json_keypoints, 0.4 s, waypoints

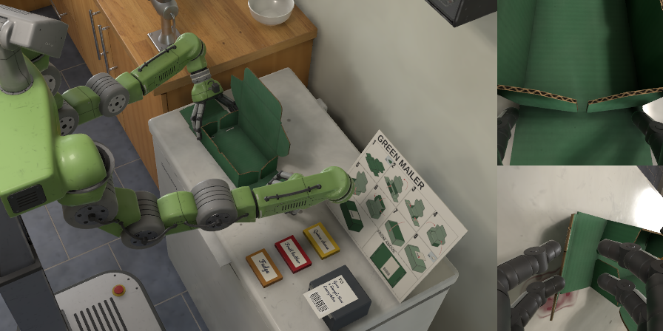R 578 -175 77, -24 61 -75, -30 69 66, 33, tips 19 -25 147, 18 24 146, -18 25 147, -18 -23 145. L 569 160 26, 3 -69 -73, -100 -6 2, 126, tips 18 79 145, 18 -77 144, -18 -69 147, -18 60 145. Base. Camera -55 -1093 1623, 31 53 -79, 88 -48 2
{"right": {"points": [607.5, -247.9, 168.0, 586.2, -193.1, 60.2, 570.7, -156.4, 94.7], "thumb": [18.6, -24.7, 146.8], "index": [18.4, 24.0, 146.5], "middle": [-18.4, 24.7, 146.9], "ring": [-18.4, -23.2, 145.2]}, "left": {"points": [565.6, 242.2, 113.7, 496.3, 155.5, 27.6, 642.1, 164.3, 25.3], "thumb": [18.0, 79.0, 144.8], "index": [18.4, -77.0, 144.5], "middle": [-18.4, -68.7, 146.8], "ring": [-18.4, 60.1, 144.7]}, "base": [0.0, 0.0, 0.000]}

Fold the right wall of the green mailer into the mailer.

{"right": {"points": [599.5, -273.3, 139.8, 587.3, -213.1, 33.3, 579.1, -174.8, 69.1], "thumb": [18.6, -25.3, 146.7], "index": [18.4, 24.3, 146.5], "middle": [-18.4, 24.6, 146.9], "ring": [-18.4, -23.0, 146.2]}, "left": {"points": [563.9, 239.1, 101.1, 496.2, 152.5, 14.2, 640.7, 160.9, 13.9], "thumb": [18.9, 69.5, 149.0], "index": [18.4, -73.5, 146.5], "middle": [-18.4, -67.1, 147.3], "ring": [-18.4, 59.6, 145.6]}, "base": [-0.2, 0.0, 0.000]}
